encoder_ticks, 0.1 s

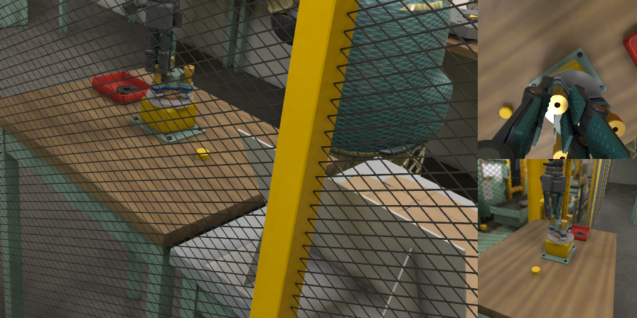R joints 151 20 29 100 -33 -65 91, 722 -152 175, 0 0 -100, -84 -55 0, 20. Torso joints 433. Camera 1785 897 726, -71 -53 -46, -64 76 12
3767,2280,2377,3186,1667,1305,3080,20,433

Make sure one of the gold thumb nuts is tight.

3775,2267,2360,3186,1686,1314,3130,35,433
